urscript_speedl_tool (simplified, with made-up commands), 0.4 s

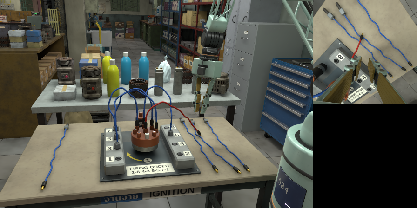R 232 462 1193, -9 99 -11, 76 0 -65, 24. Base. Camera 655, 1 35 94, 100 -3 0

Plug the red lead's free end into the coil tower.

speedl(in_tool([0.202, -0.050, 0.085, 0.06, -0.47, 0.30]), a=5)
rq_move(220)
set_base([0.000, 0.000, 0.000])
